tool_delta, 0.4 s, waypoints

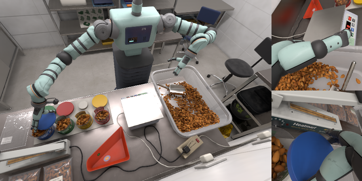R -461 714 267, 5 99 12, -46 13 -88, 81, tips 13 -14 102, 22 119 84, 3 111 100. L 304 572 569, -10 96 24, 44 -18 88, 26, tips 85 -31 68, 19 -68 88, 4 -71 93. Base. Camera 838, 6 82 56, 100 -7 0

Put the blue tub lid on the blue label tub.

R482560496502499500500t499504502i500500500m500496502 L500499500500500500501t500500500i500500500m500500501 B500500500
